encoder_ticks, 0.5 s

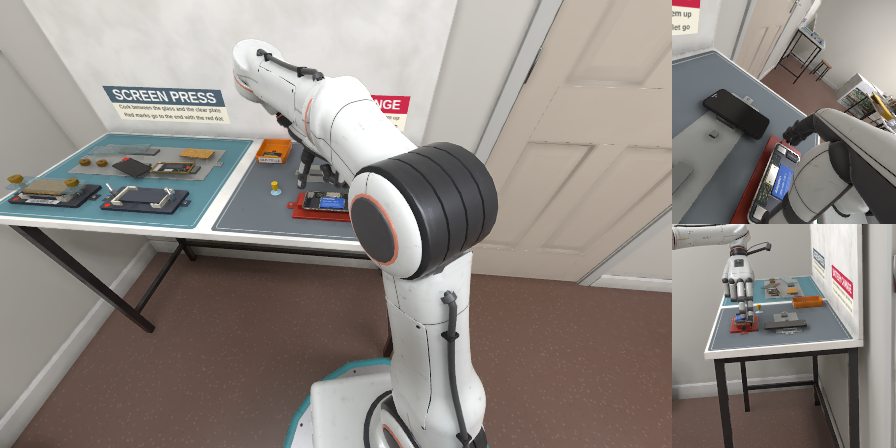R joints -24 16 77 -84 141 70, 547 89 61, 0 1 -100, -25 -97 -1, 136, tips 22 -15 175, 34 149 177, 9 148 178, -14 57 94, -30 55 85. Torso joints 185. Camera 22 147 454, 70 -9 -71, -12 -99 0
1776,2226,2927,1092,3647,2841,136,22,-15,175,34,149,177,9,148,178,-14,57,94,-30,55,85,185

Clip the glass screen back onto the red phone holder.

1806,2237,2911,1090,3621,2818,119,22,1,176,34,136,178,9,138,178,-14,57,94,-31,56,84,185
